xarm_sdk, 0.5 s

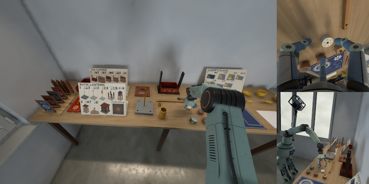R 658 -226 864, 25 -28 -93, 62 -69 37, 70, tips 0 -43 147, 37 22 147, -37 22 147. Base. Head 3 41. Camera 56 214 1551, 75 4 -66, 5 -100 0
arm.set_servo_cartesian([658.5, -225.9, 864.3, 158.2, 0.1, 41.8])
arm.set_gripper_position(419)
arm.move_thumb(0.0, -42.8, 146.8)
arm.move_index(37.2, 21.7, 146.7)
arm.move_middle(-37.2, 21.7, 146.7)
base.move(0.0, 0.0, 0.0)
head.move(2.9, 41.2)

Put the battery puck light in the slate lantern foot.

arm.set_servo_cartesian([658.2, -227.8, 859.5, 158.1, 0.0, 41.8])
arm.set_gripper_position(418)
arm.move_index(37.0, 21.9, 146.9)
arm.move_middle(-37.0, 22.0, 146.9)
base.move(0.2, -0.2, 0.0)
